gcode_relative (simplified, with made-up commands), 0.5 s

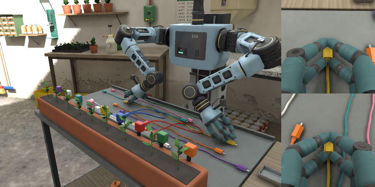R 402 -197 27, 21 -74 -64, -96 -26 0, 0, tips 19 -3 129, 19 5 131, -19 9 130, -19 -7 131. L 408 386 27, -1 76 -65, 100 1 0, 0, tips 19 5 132, 19 -6 133, -19 -9 131, -19 8 131. Base. Camera 1146 689 478, -65 -68 -34, -72 70 -3

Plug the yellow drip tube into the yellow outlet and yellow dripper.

T1 G91 G1 X-0.3 Y0.3 Z2.8
T2 G91 G1 X-0.2 Y-0.2 Z2.8
T2 M100 (thumb) 0.0 -20.3 -20.3
T2 M100 (index) 0.0 23.2 -38.2
T2 M100 (middle) 0.0 24.8 -34.9
T2 M100 (ring) 0.0 -24.7 -33.8
